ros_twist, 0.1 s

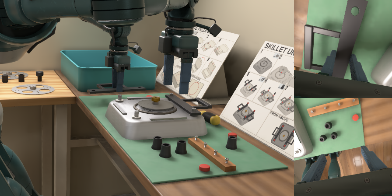R 399 -301 1005, 0 0 -100, 0 -100 0, 80. L 434 253 863, 0 0 -100, 9 -100 0, 31. Base. Camera -54 -1245 1241, 36 90 -25, 93 -36 6

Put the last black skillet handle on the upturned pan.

right_twist: {linear: {x: 0.000, y: 0.000, z: 0.000}, angular: {x: 0.00, y: 0.00, z: 0.00}}
right_gripper: {position: 0.080}
left_twist: {linear: {x: -0.031, y: -0.179, z: 0.089}, angular: {x: 0.01, y: -0.03, z: 1.14}}
left_gripper: {position: 0.000}
cmd_vel: {linear: {x: 0.000, y: 0.000}, angular: {z: 0.00}}
